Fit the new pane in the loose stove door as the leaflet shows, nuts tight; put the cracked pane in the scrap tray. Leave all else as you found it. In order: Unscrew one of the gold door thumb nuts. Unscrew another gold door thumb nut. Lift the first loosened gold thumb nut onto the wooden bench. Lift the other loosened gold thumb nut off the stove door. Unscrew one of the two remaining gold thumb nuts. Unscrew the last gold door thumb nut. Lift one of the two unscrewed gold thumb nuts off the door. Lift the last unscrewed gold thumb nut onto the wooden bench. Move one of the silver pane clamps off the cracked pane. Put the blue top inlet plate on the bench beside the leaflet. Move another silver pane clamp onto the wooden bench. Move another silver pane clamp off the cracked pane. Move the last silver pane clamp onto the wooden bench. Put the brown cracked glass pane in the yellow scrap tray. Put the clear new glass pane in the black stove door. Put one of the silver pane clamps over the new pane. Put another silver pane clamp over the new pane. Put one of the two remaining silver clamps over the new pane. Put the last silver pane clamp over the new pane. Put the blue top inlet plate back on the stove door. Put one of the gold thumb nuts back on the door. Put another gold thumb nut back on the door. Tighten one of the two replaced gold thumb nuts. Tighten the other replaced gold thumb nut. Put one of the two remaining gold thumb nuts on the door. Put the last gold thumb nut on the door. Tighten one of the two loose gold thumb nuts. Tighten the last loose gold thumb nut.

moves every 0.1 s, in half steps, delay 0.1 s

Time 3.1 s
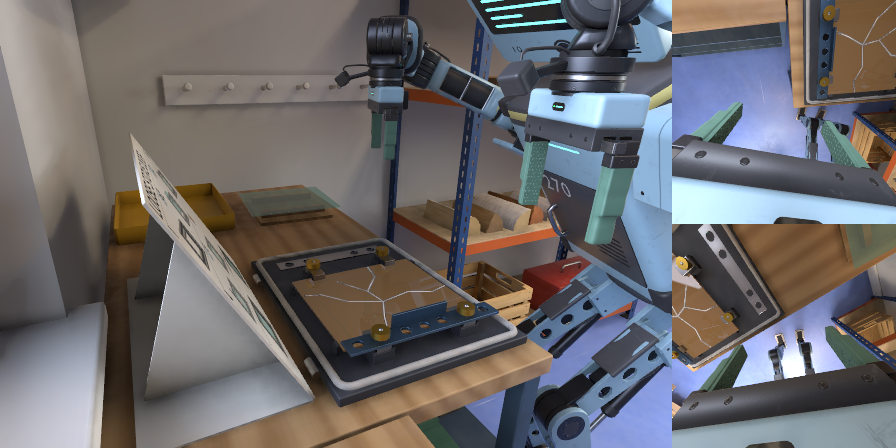C521 R522542466499600500488500599110e549500538 L558539355501600501488499599110e631495332

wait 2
L501500498
L502502494501502503500
L503502490503504503500
L504504487503506503500e514506496
L505504485503508505500e518506495
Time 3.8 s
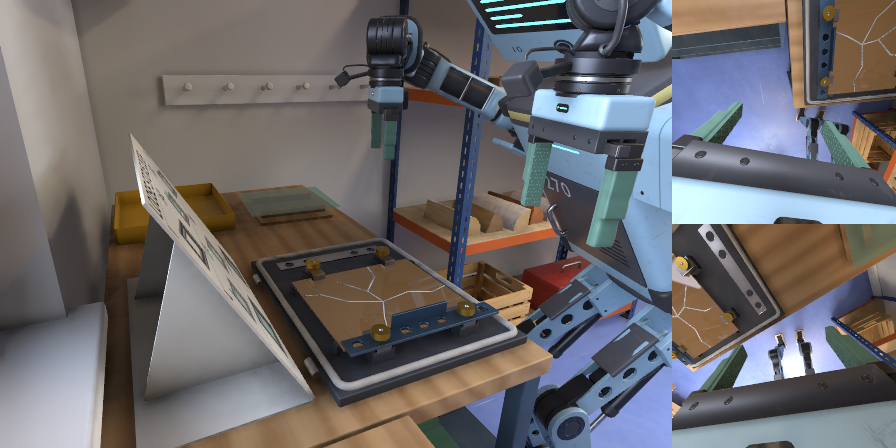C521 R522542466499600500488500599110e549500538 L559540354499600502490498599110e633497331

L505506483503508505500e521512492
L506508481505510506500e522518490
L507510479506512508500e524522489
L507512479505516510500e527526487
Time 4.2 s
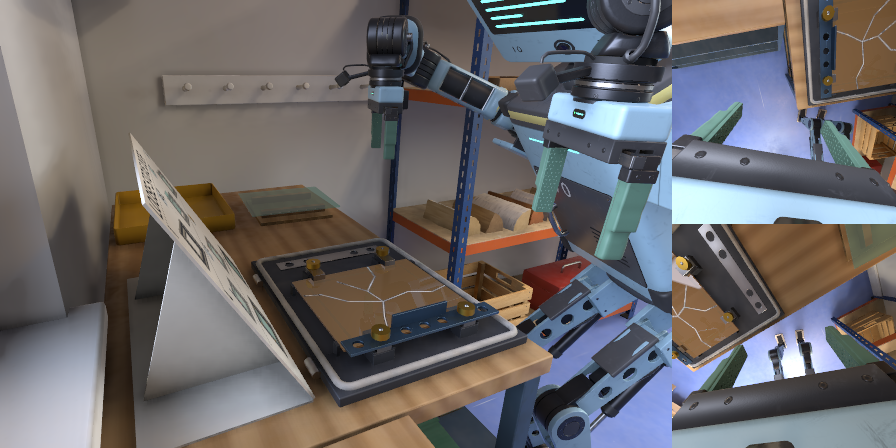C521 R522542466499600500488500599110e549500538 L560542349494600506498494600110e638500329

L507516479507518511500e527530487
L506520481507520511500e525536487
L503522482507522513500e525540487
L500524487508524515500e521544488
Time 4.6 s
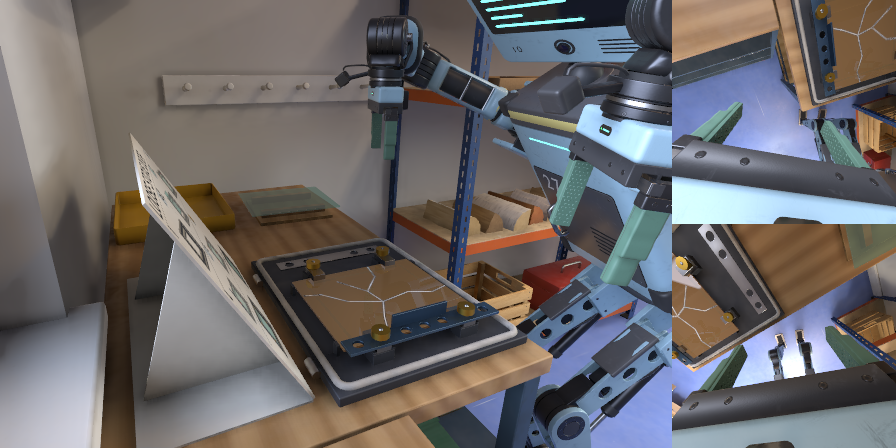C521 R522542466499600500488500599110e549500538 L561545346488598512512489599110e643508326

L496526492508526515500e519550487
L492530498507530517500e512550489
L489532503507534519500e509552490
L484532512506536521500e505556491
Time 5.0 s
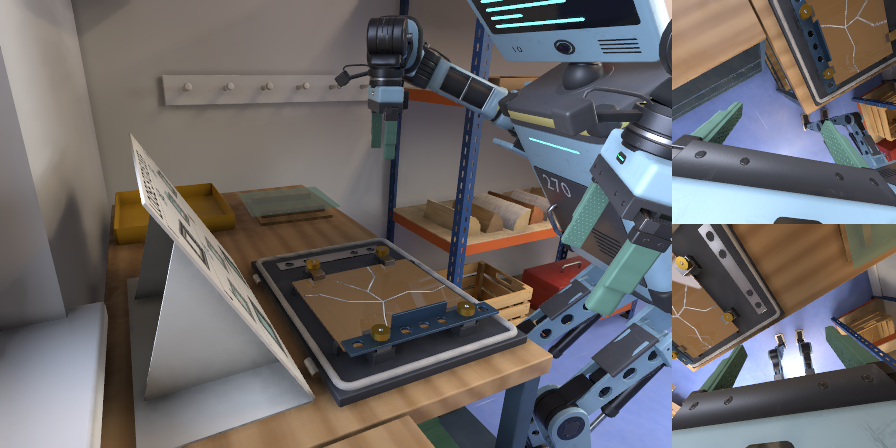C521 R522542466499600500488500599110e549500538 L560551344479595522534486593110e646519323

L477532520506538523500e494562492
L470532528503542524500
L465528537502546526500e476560495
L460526546502548528500e469556499
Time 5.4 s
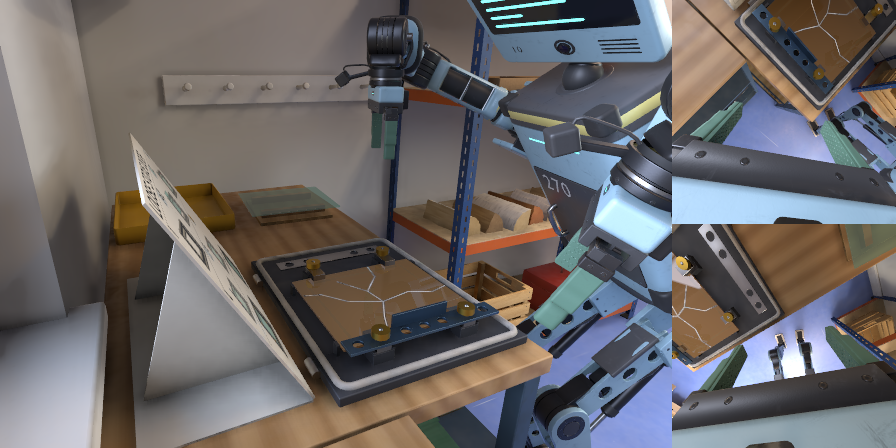C521 R522542466499600500488500599110e549500538 L555558349471590533562492578110e643533322

L455520557501550532500e464550501
L452518567499552531500e453546504
L452512575496554532500e445542508
L452508581494558532500e436536511
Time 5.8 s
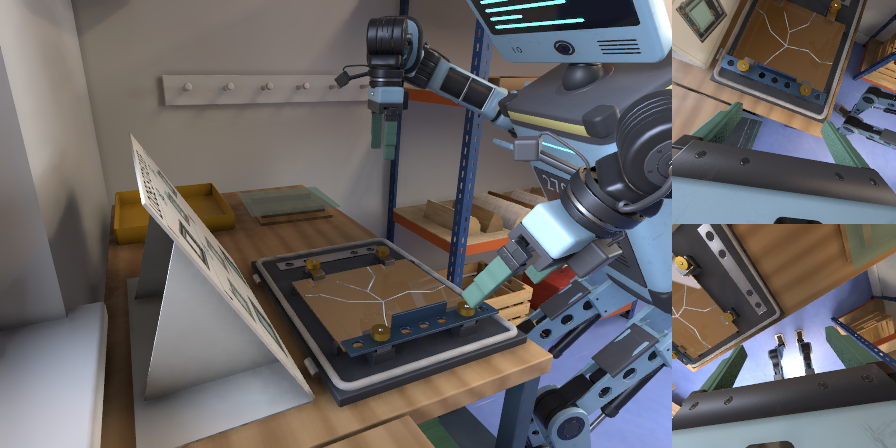C521 R522542466499600500488500599110e549500538 L545562363466583545587509548110e633543323

L454508586494560532500e433532515
L455506591492562531500e428522517
L461508593491562531500e425510521
L465508592487564527500e423504524
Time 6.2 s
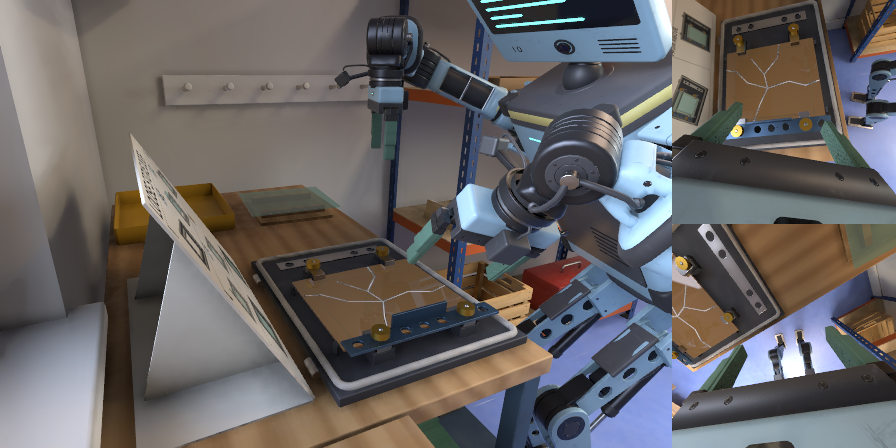C521 R522542466499600500488500599110e549500538 L535564382471578556594533504110e617548327

L470508589486566525500e420494530
L475508587486564525500e421484532
L481508582484564524500e427474532
L483508576482564524500e428470536
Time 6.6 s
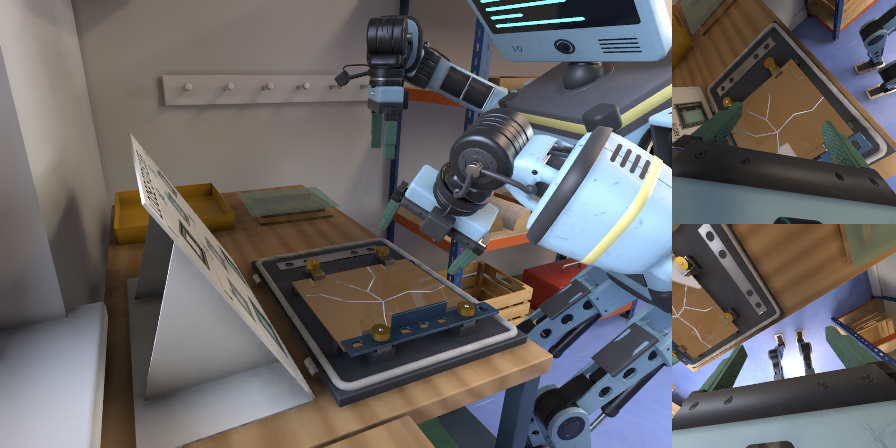C521 R522542466499600500488500599110e549500538 L529566401485579559577547457110e600545334

L485506569480562523500e431464539
L489506562479558521500e437458541
L492504552477556520500e446452540
L491504543478554518500e452448540
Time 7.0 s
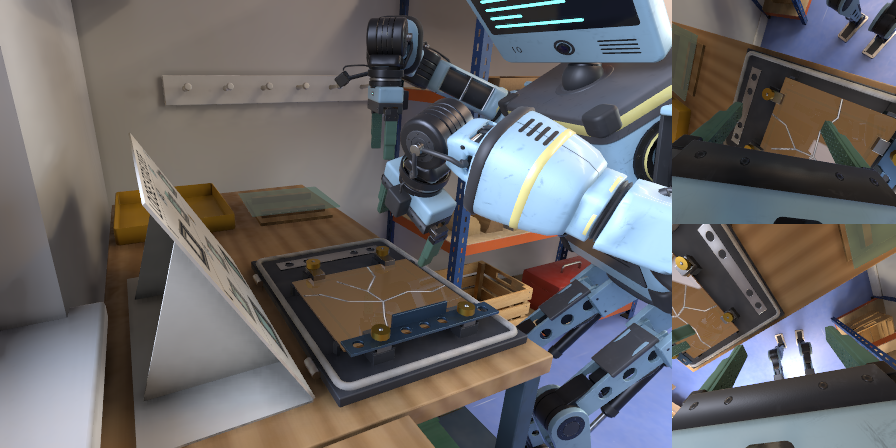C521 R522541466499600500488500599110e549500538 L526567416497586551540548422110e586536343

L491506537478552516500e458446539
L491502529476550516500e462444541
L492500520477546514500e469446539
L491500514477542512500e474450538
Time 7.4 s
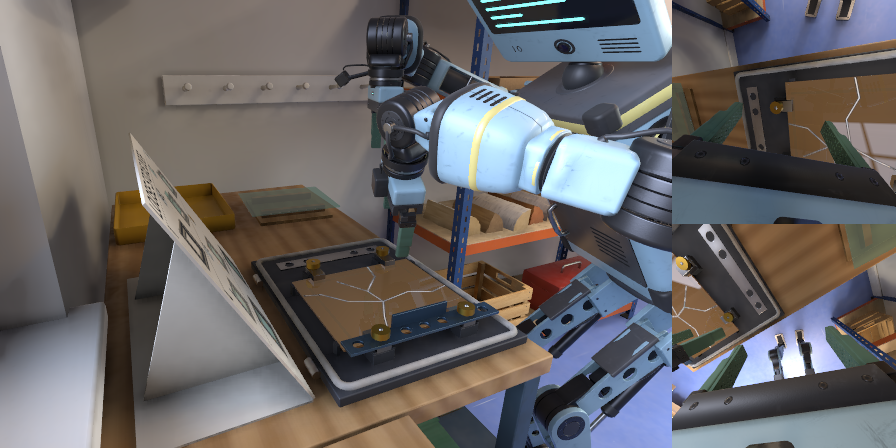C521 R522542466499600500488500599110e549500538 L525568423503593535500535406110e578525352

L489496507477538512500e480446538
L489496503478534510500e486450533
L490496499479530508500e489460530
L490492497481528507500e491458531
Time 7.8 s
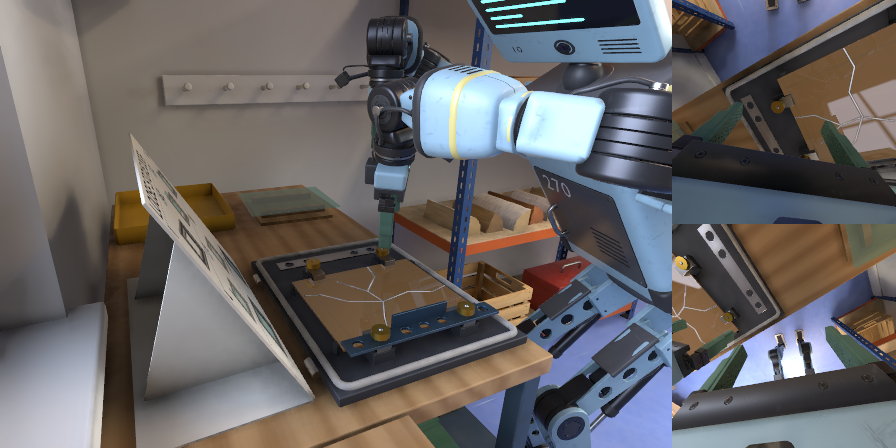C521 R522542466499600500488500599110e549500538 L522568425503598519471519406110e574514359

L492494493482524505500e494462527
L490490493484520503500e497466524
L492492493486518504500e498472520
L494494494489514503500e500480515
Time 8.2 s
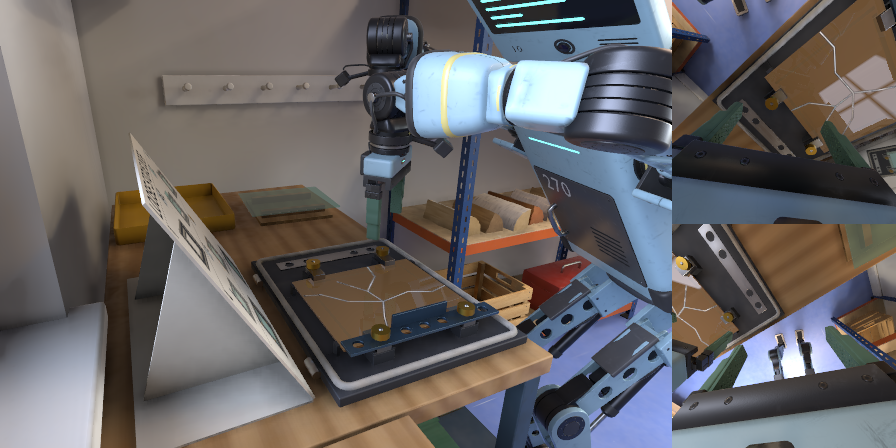C521 R522542466499600500488500599110e549500538 L520566424502600506454506411110e573507365

L495494494491510501500e501482511
L497496495496506501500
L499498497497504501500
hold
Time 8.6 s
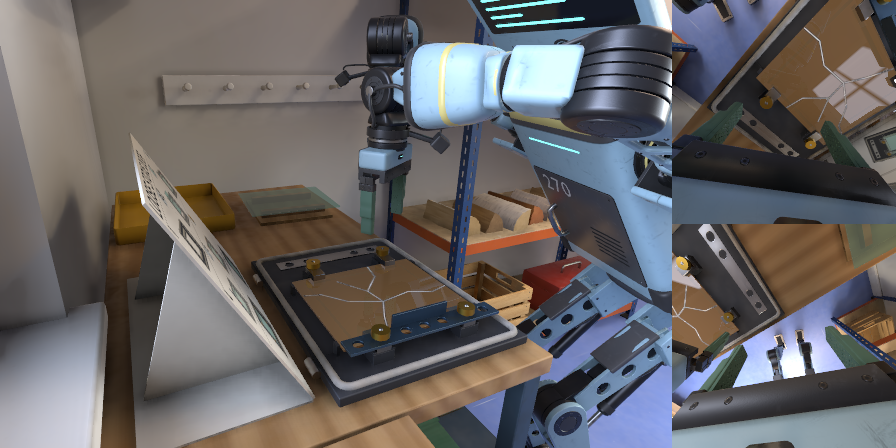C521 R522542466499600500488500599110e549500538 L519565422500600501448501414110e573505366

hold
B501500501
B505504508
B513512521
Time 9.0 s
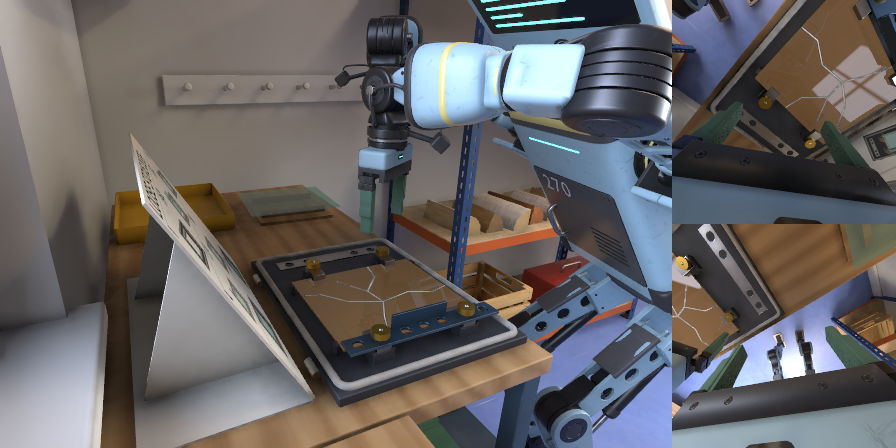C521 R521541463499600499486500599110e548500536 L519565420500600500449500414110e573504365

B523520535
B531527547
L495504494 B535532555
B537534559
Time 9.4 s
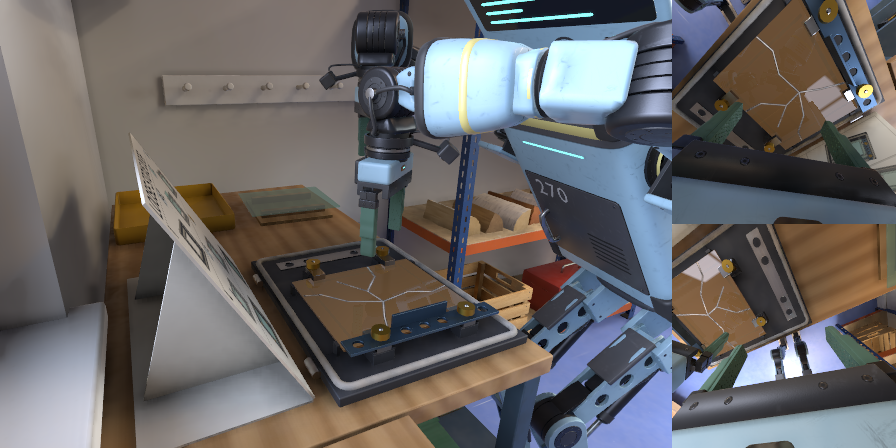C521 R512542435499600500474500597110e530500510 L516565391500600500460500408110e578505343

B536533557
B532529551
B526523542
B519516530
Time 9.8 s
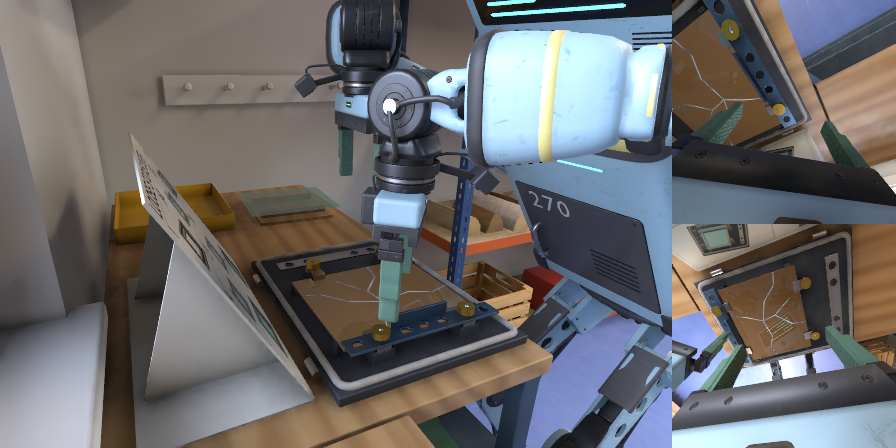C521 R508542398500600500459500591110e513500475 L518565355500600501475501403110e586505318

B509508515
hold
hold
hold
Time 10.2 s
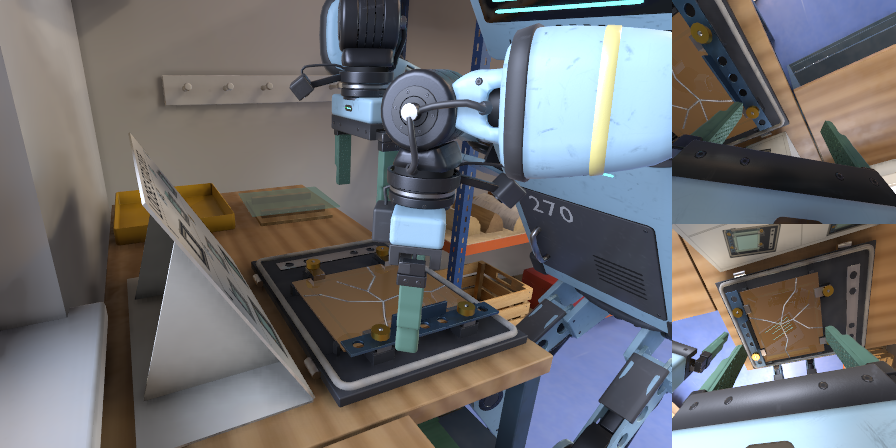C521 R508541393499600500457500590110e511500469 L520565351500600500477500403110e588505314

hold
hold
hold
hold
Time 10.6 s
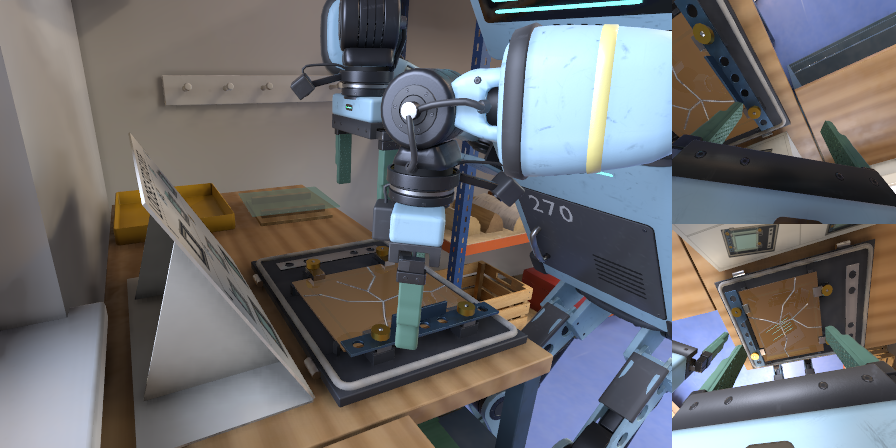C521 R508542393499600500457500590110e511500469 L520565350500600500477500403110e588505314

R508500521500544500493 L498500506500502500493
R514500542500588500486 L495500511500502500486
R517500553500606500500e503474558 L493500515500502500500
R518500556501610498493e508470557 L493500515500504500493
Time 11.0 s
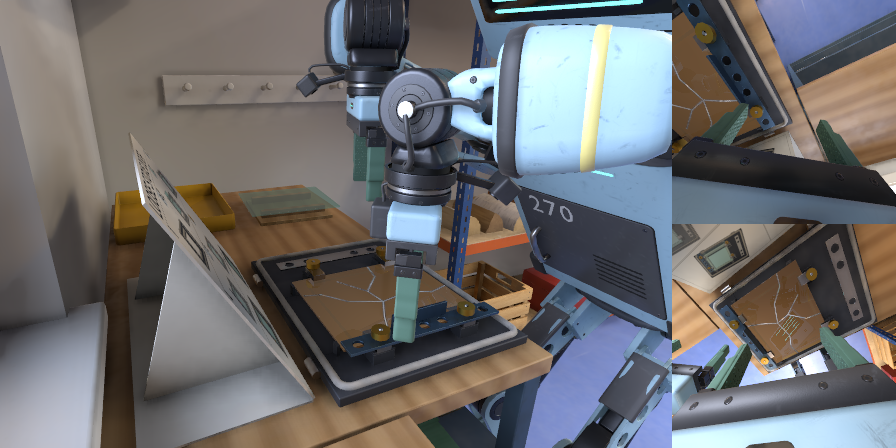C521 R510542400499600500507500600096e511497477 L519565352500600500476500403096e587505315

R521498555501612498500e509472557 L496500513
R521500555500614500492e512474556 L494500513500502500492
R519500554500614500500e514474555 L493500515500502500500
R519500554501612498493e519472554 L493500515500504500493
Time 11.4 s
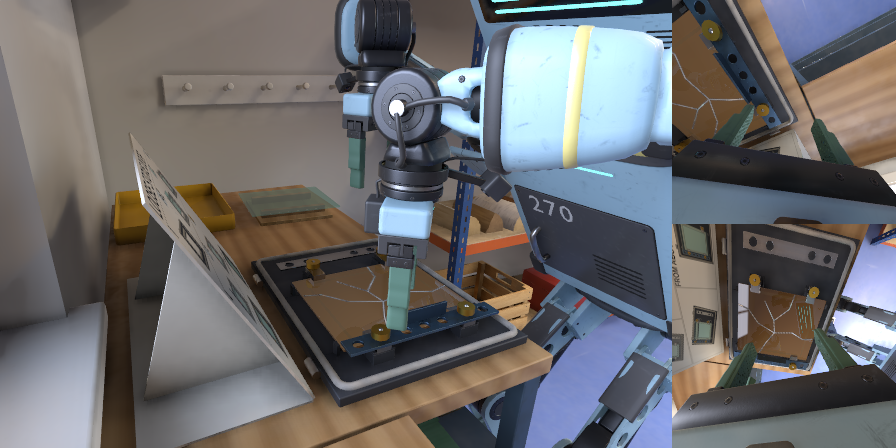C521 R515542412499600500580501561081e514491489 L517565355500600500474500403081e585505317

R519498554501612498500e521472555 L493500515
R519500554501614498493e523474553 L494500513500504500493
R518504550502614501500e525476548 L494500513
R517510545503612499492 L496500513500502500492
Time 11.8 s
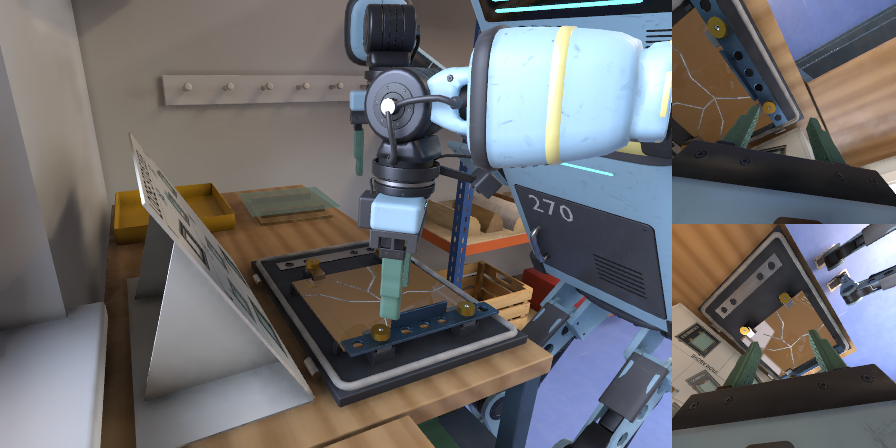C521 R518542423500600500598500480067e519485501 L516565358500600500471500404067e583505319

R513518538503612499500e512496535 L494500513500504500500
R510526528500612500493e502506526 L494500513500504500493
R505538516502612501500e498506514 L494502513
R503548509502614501493e497504503 L494502513500502500493
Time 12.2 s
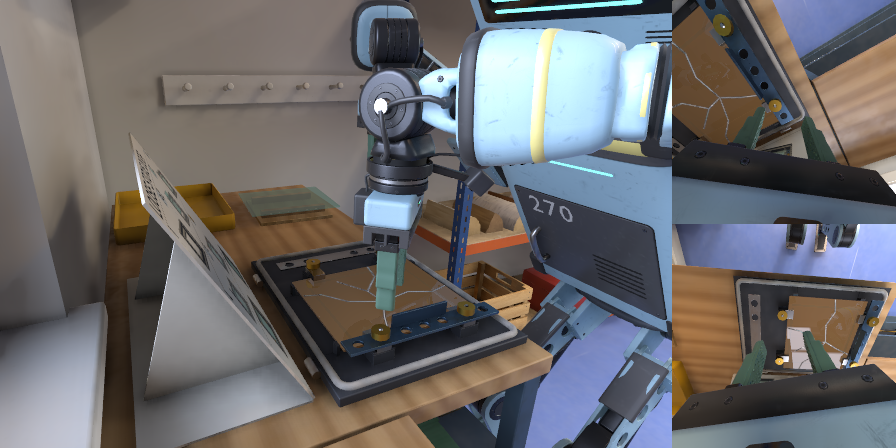C521 R521548429500600500551500414052e520485507 L515565361500600500469500405052e581505321

R503554505502614501500e497502495 L495506509500504500500
R502554501500612500492e499500491 L498508508500504500492
R500556500500612500500e498498487 L498510506500504500500
R500556500502612501493e495502484 L499510504500504500493
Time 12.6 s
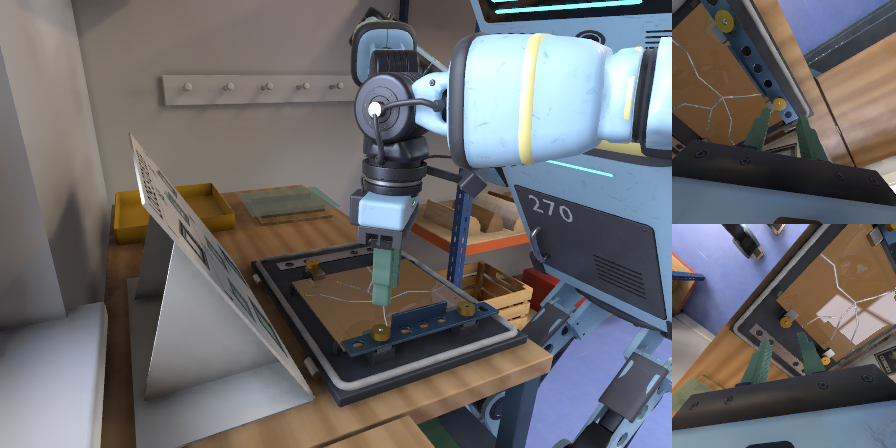C521 R521560430500600500469500405037e520485505 L514567363500600500467500406037e580506322

R502552501503606499500e480526490 L499510502
R500548500500596500500e466552500 L499512502500502500500
R500532500500564500500e472546502
R500512500500526500500
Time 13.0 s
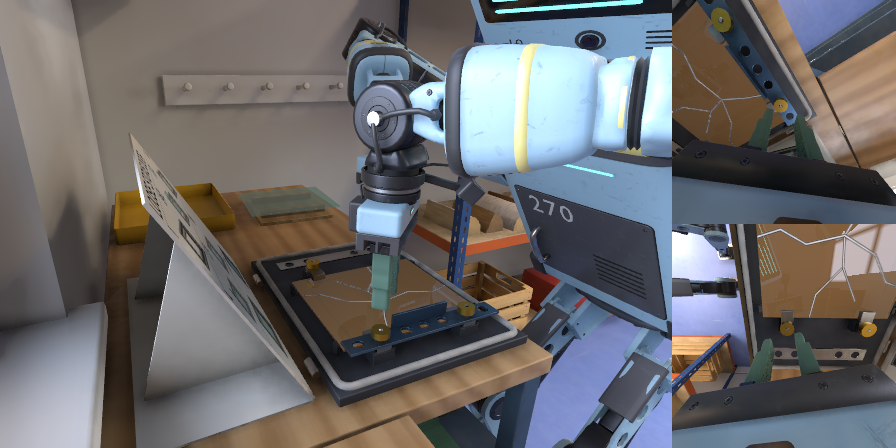C521 R521570430500600500417500444030e515493504 L514569363500600500465500406030e580506322

hold
hold
hold
hold
hold
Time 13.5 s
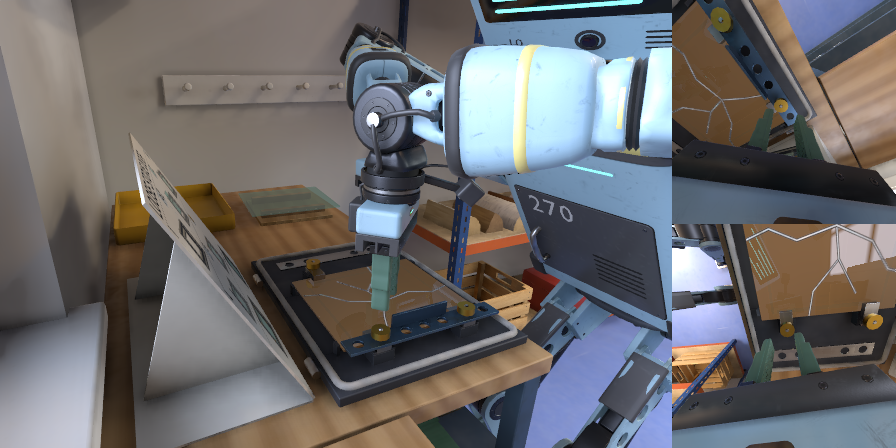C521 R521570430500600500416500446030e515493504 L514569363500600500465500406030e580506322

R498518499500506500500e490520499 L499522504
R496536499500512500500e480538498 L498542506
R494546498500512500500e476548497 L496552505
R495542496500510500500e480542498 L496548505
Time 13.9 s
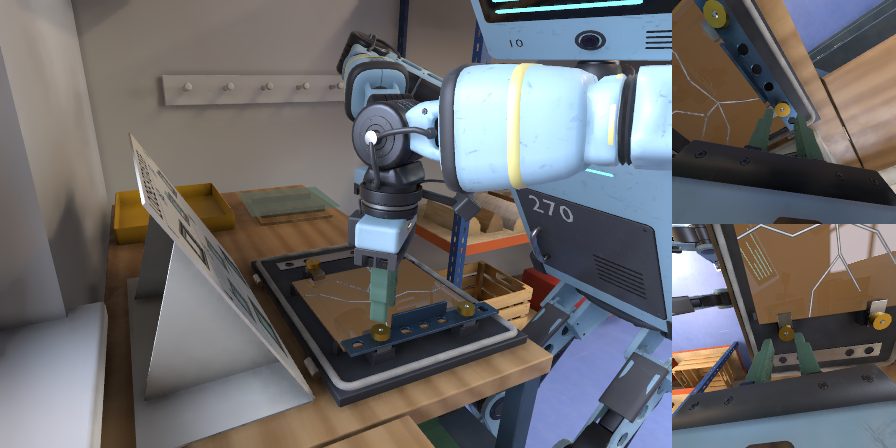C521 R520577429500600500412500452030e511499503 L514577364500600500465500406030e578510322

R499534497500506500500e487530496 L501542504
R498526499 L501530503
R500514500 L500516500
R500506500
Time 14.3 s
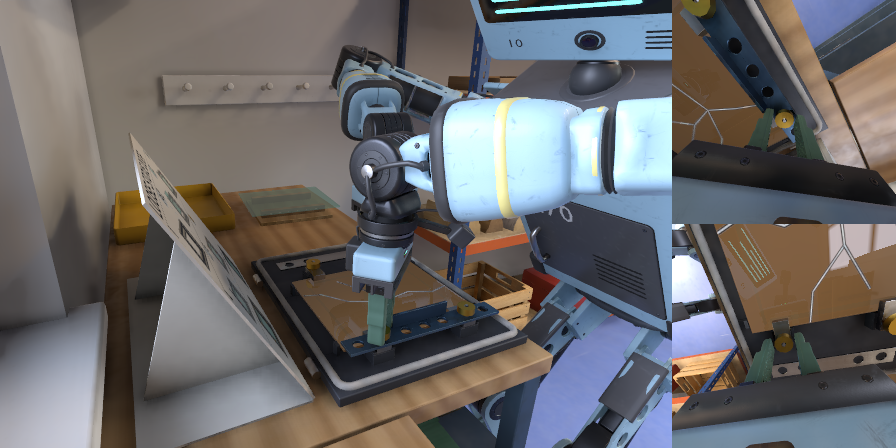C521 R520582429500600500411500454030e509504502 L514583365500600500465500406030e577513322

hold
hold
R500500500500500500470 L500500500500500500470
hold
hold
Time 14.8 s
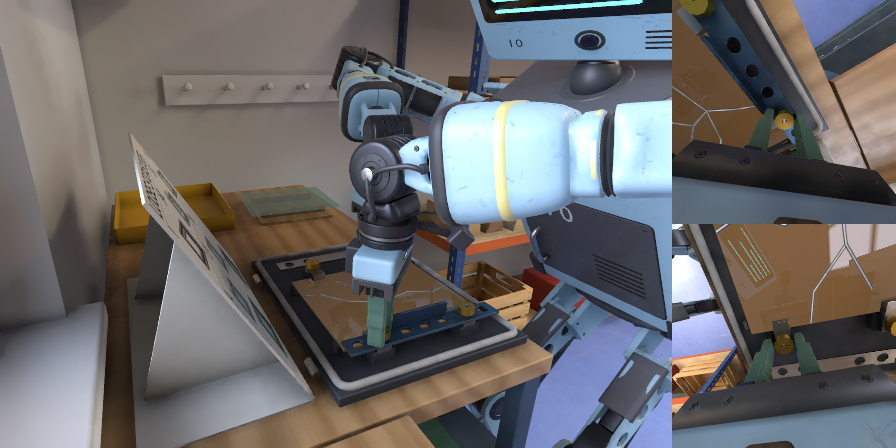C521 R520582429500600500411500454024e509504502 L514583365500600500465500406024e577513322

hold
R500500500500492500500 L500500500500492500500
R500500500498452499500 L500500500500452500500e501488504
R500498500498408499500 L500500500500408500500
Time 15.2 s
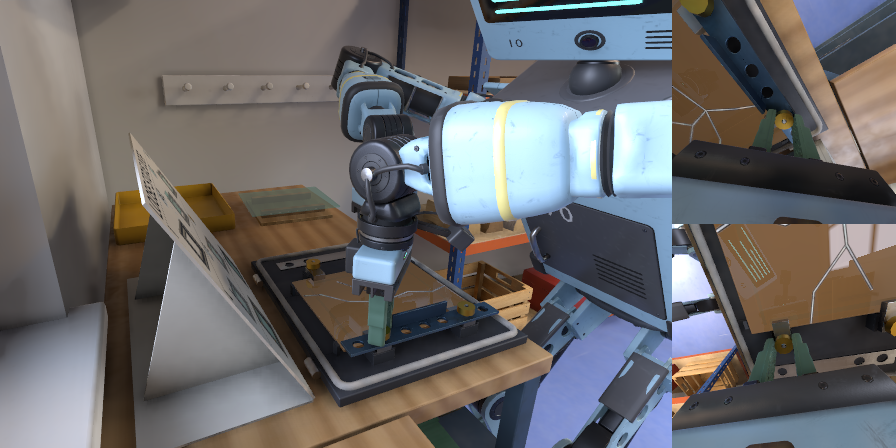C521 R520582429500600500414500448024e509505503 L514583365500600500471500404023e577512322

R500498500498388499500 L500500500499388502500e500482508
R500498500498384499500 L500500500499384502500
R500498500497382501500e497510503 L500500500501382503500e502482507
R500498500497382501500 L500500500501382503500
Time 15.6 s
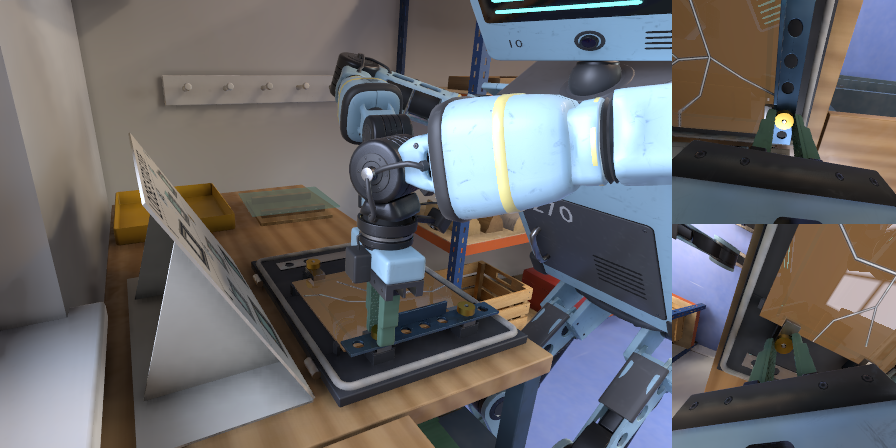C521 R520582429500600500480500402024e508508503 L514583365500600500551500414023e577509324

R500498500498384499500 L499498502501384503500e501480509
R500498500498384499500e498510506 L499498502502384501500e501478511
R500498500496382499500 L499498502501382503500
R500500500496382499500e498512506 L499498502501382503500e500478513
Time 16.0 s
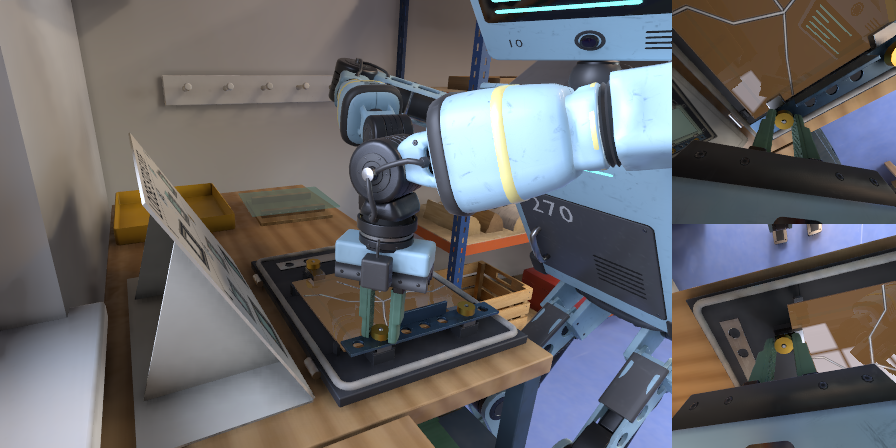C521 R520582429500600501563501422024e507511504 L514583365501600500599499484023e577505326

R500500500496384499500 L499498502501384503500
R500500500498384499500 L497498501501384503500e501474517
R500500500498382499500e498508506 L497498501501384504500
R500498500498382499500 L497498501501382504500
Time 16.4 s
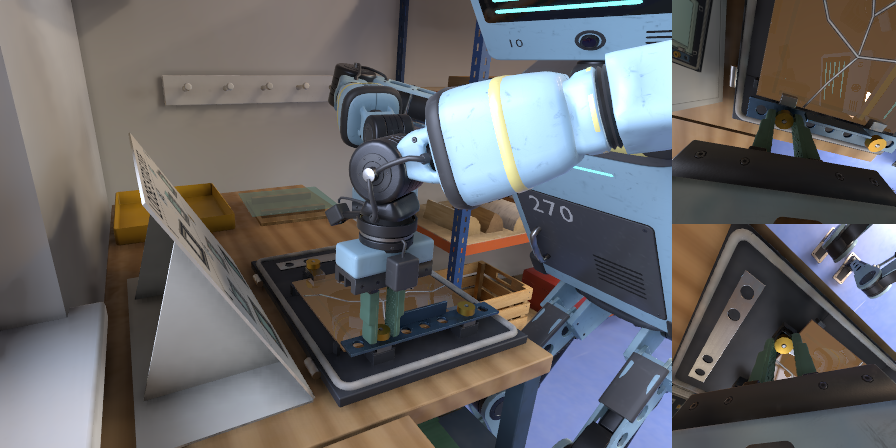C521 R520582429499600500600501498024e507513504 L514583365501600500575499566023e577499330

R500498500498384499500 L497498501499382502500e499474523
R500498500498384499500 L497498501499384502500
R500498500498382499500e499508504 L497498501499384502500e500472527
R500498500498382499500 L496498501499384502500
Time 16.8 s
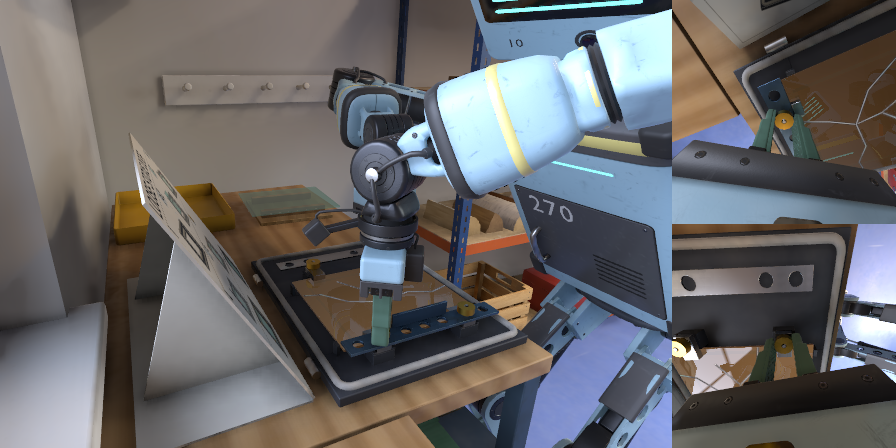C521 R520582429500600500565500576024e506516505 L514583365501600500498500600023e577494334

R500498500498384499500e499506502 L496498499499384504500e500470534
R498498499498384499500 L496498499499384504500
R498498499498390499500 L496498499501388503500e499472535
R498498499498396499500 L496496499501394503500e502482521
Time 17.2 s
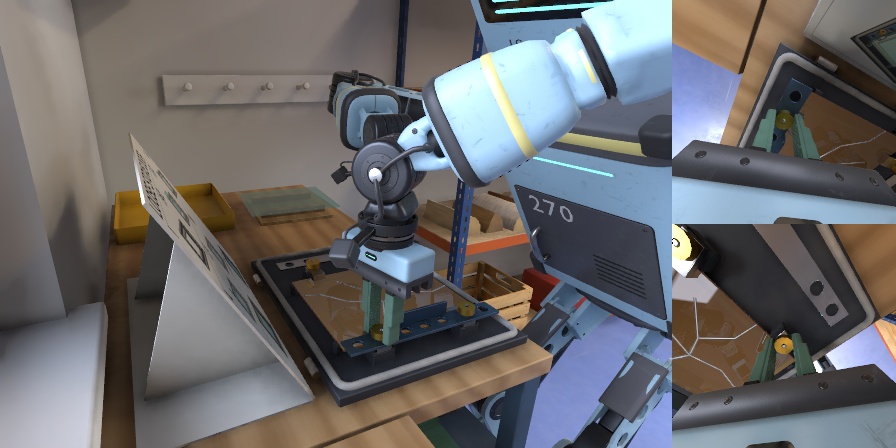C521 R520582429500600500485500599024e506518505 L514583365501600500422501563023e577488341

R498498499498398499500 L496496499499398502500e503494505
R498500499498398499500 L498496499499398502500
R498500499498398499500e501504504 L498496499499398504500e503494503
R498500499498398499500 L498496499499400504500
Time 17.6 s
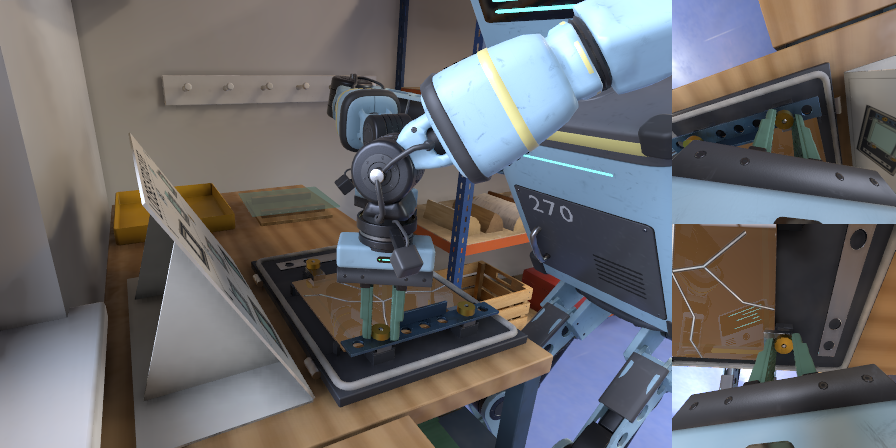C521 R520582429500600500415500553024e506519505 L514583365501600500402501481023e577488343

R498498499498408499500 L498496499501408503500
R498498499498446499500 L498496499499444502500
R498500499498482499500 L498496499499482502500
hold
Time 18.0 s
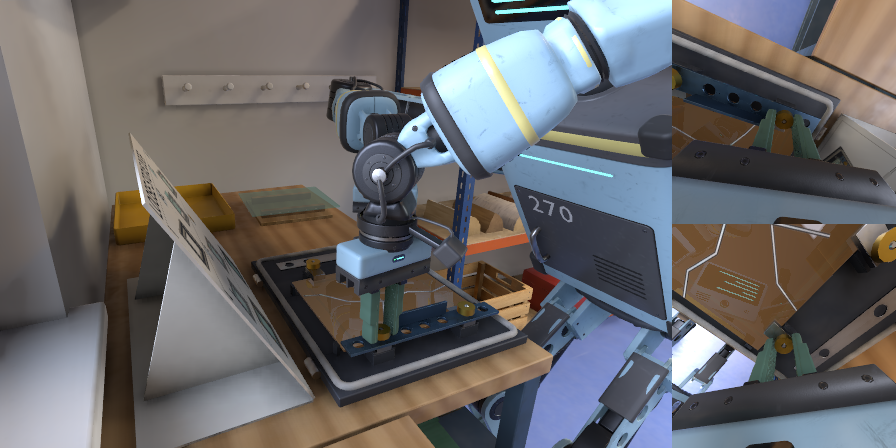C521 R520582429500600500401500512024e505520505 L514583365501600500419501442023e577486345

hold
R498500499498500499510 L498496499499500502510
R498500499498500499506 L498496499499500502506
hold
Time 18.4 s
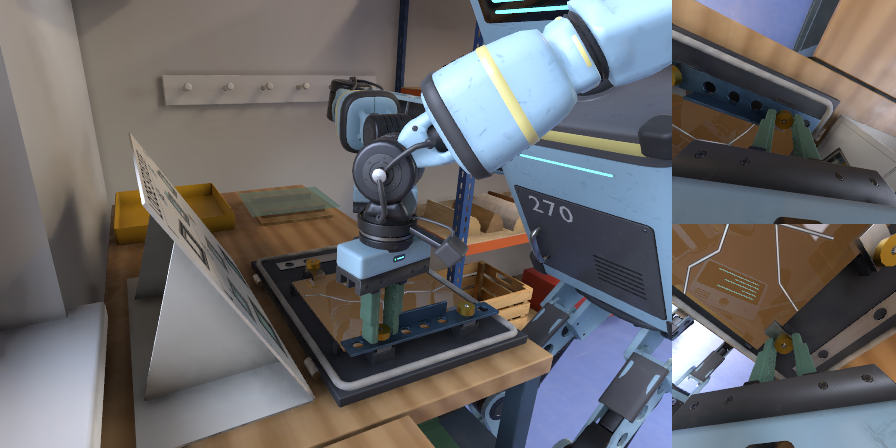C521 R520582429500600500401500511032e505520505 L513582365500600500419500442033e577486345

R502500501
R502500501500512500500e501494496 L503502499500512500500
R502500501500554500500 L504504501501552498500e501532450
R500500500501594498500e501490498 L501504503499594497500e503570411
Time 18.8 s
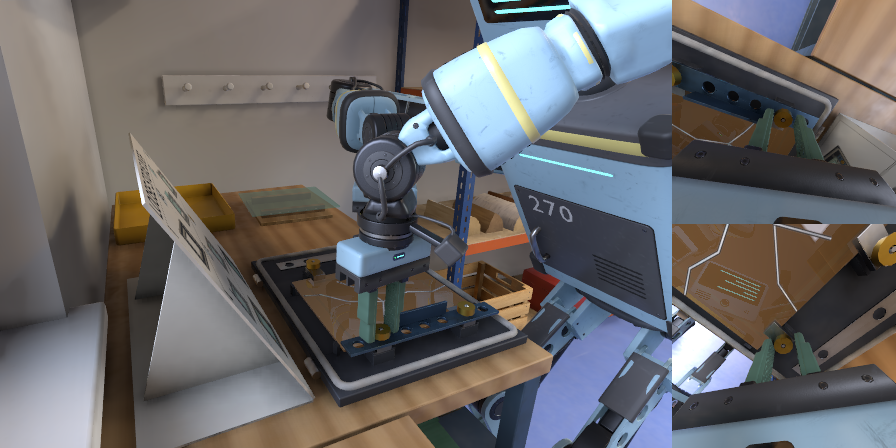C521 R520582429500600499402500520030e506520505 L514582365500600500414500449029e577488341

R500502500503610499500 L501506498499610497500e502594404
R501498498502614501500 L499500496498614499500e502578432
R500500500502614501500 L499500497498614499500
R499500502500614500500 L499500502500614500500
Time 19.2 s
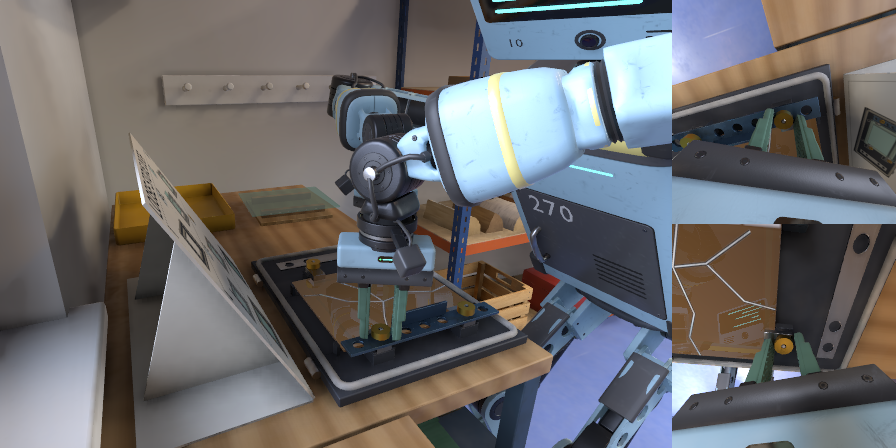C521 R520582429500600500457500590030e506518505 L514582365500600500408500538029e577504326

R499500502500614500500e502492501 L499502502501614498500e499522489
R500500500500614500500 L501500498499614497500
R501500498501614498500e503488499 L502500501498614499500e500512494
R500500500501616498500 L500500500500614500500
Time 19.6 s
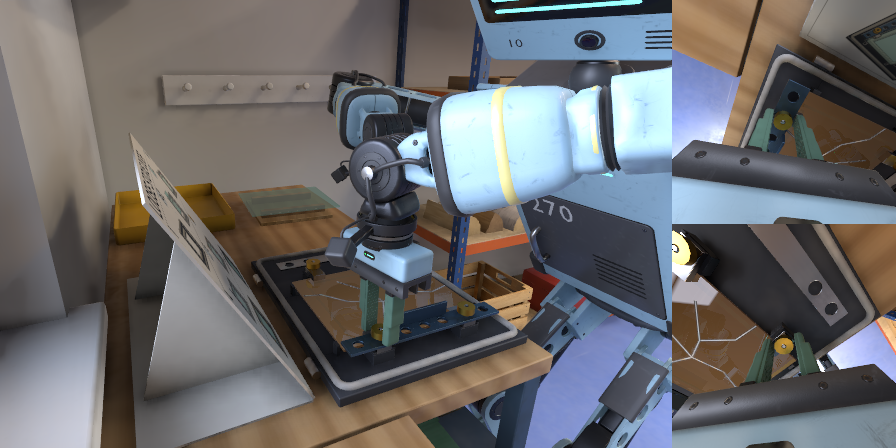C521 R520582429500600500530500596030e506516505 L514582365500600500458500591029e577508324

R500498500502616501500 L499500502501614498500
R500500500502614501500e503488497 L500502500499614497500e497516495
R500500500502614501500 L500502500498614499500
R500500500500614500500 L500500500498614499500e502512494
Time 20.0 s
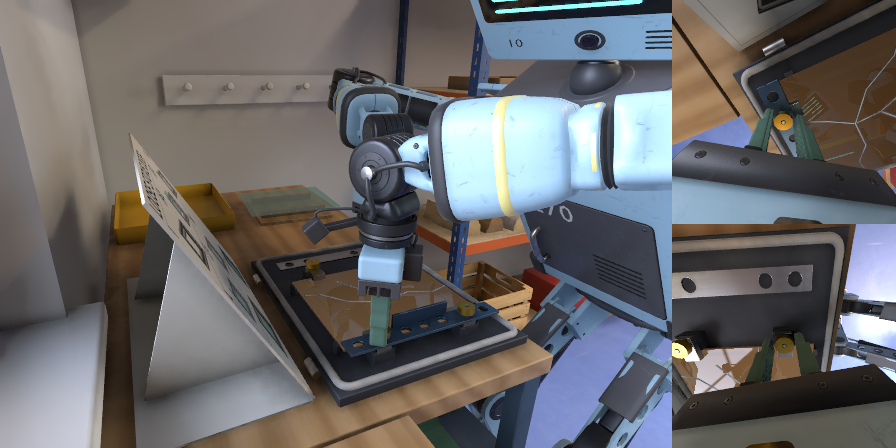C521 R520582429500600500592500540030e507514505 L514582365500600500541500591029e577512322

R500500500500614500500e503490499 L500500500500614500500
R500500500503614499500 L500500500498614499500
R500500500503614499500e503484497 L500500500498614499500
R500502500502614501500 L500502500499614497500e498510499
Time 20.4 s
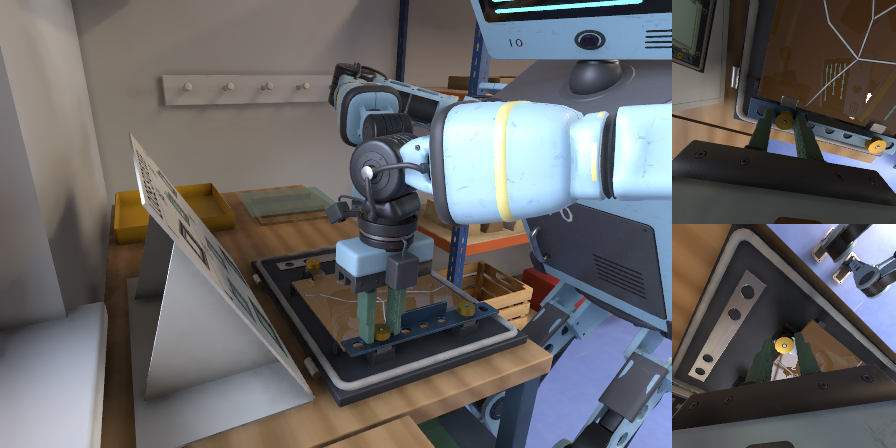C521 R520582429501600500585500447030e507511504 L514582365500600500598500518029e577515321

R500498500502614501500 L500500500499614497500
R502498501500614500500 L500498500500614500500
R500500500500614500500e504486499 L500500500500614500500e500510494
R500500500502604501470 L500500500498604499470
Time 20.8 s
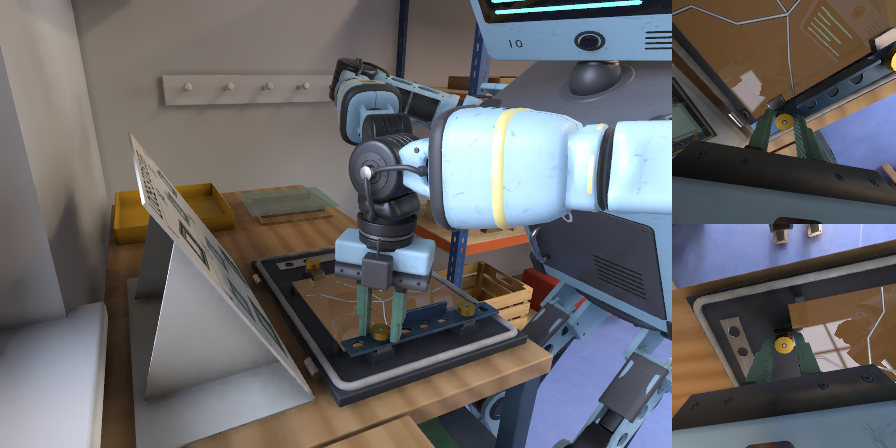C521 R520582429500600499527499404030e508509504 L514582365500600500585500447029e577518320

R500500500502564501500 L500500500498564499500
hold
hold
R500500500500488500500 L499502502500488500500
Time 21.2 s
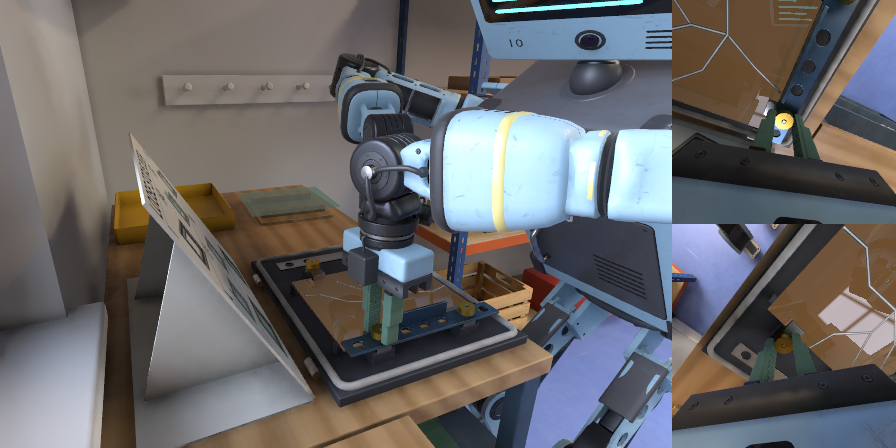C521 R520582429500600500488500401023e508508504 L514582365500600500558500418023e577519320

R500500500500448500500 L499500502500448500500e501490503
R500500500498406499500 L499500502502406501500
R500500500498388499500e497512503 L499500502502388501500e503488503
R500500500498386499500 L499500502501386503500
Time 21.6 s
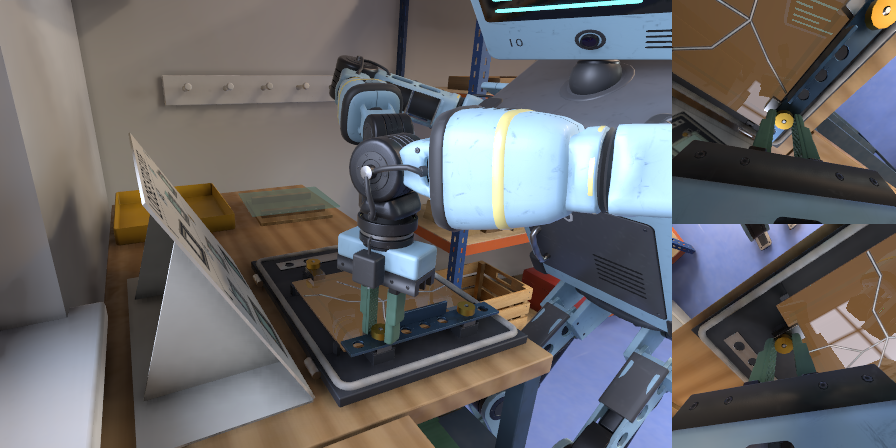C521 R520582429500600500545500411023e507510504 L514582365501600500593499464023e577517321

R500500500498386499500e499510504 L499500502501386503500e500488500
R500500500498386499500 L499500502501386503500
R500500500496386499500 L499500502501386503500e501484504
R500500500496386499500 L497500501501386503500
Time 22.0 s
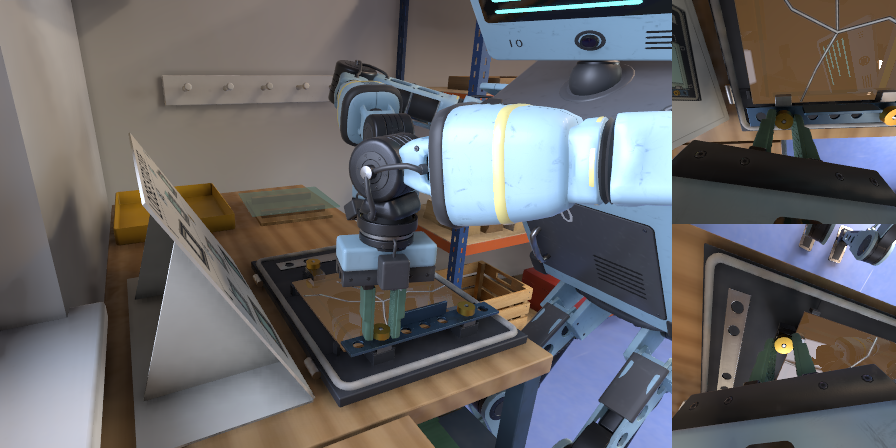C521 R520582429500600501594501465023e507512504 L514582365501600500593500537023e577514322

R500500500498386499500e499508504 L497500501501386503500e501484504
R500500500498386499500 L497500501501386503500
R500500500498384499500 L497500501501384503500e503482505
R500500500498384499500e499508504 L497500501499384502500
